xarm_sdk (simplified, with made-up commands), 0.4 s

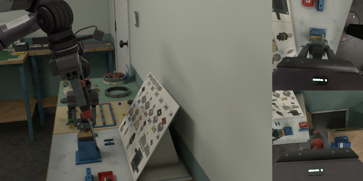R 483 -272 366, 21 0 -98, 7 -100 1, 29. L 460 63 148, 0 0 -100, -100 -7 0, 57. Base. Camera 548 -1034 646, 9 94 -33, 99 -11 -3
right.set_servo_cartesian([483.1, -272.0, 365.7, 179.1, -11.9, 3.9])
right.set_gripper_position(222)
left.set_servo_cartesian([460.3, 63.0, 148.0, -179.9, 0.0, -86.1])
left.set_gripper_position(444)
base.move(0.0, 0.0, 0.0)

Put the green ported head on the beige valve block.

right.set_servo_cartesian([483.1, -271.9, 366.0, 179.1, -11.9, 3.9])
right.set_gripper_position(1)
left.set_servo_cartesian([460.4, 63.2, 143.0, -179.9, 0.0, -86.1])
left.set_gripper_position(367)
base.move(-0.1, 0.1, 0.0)
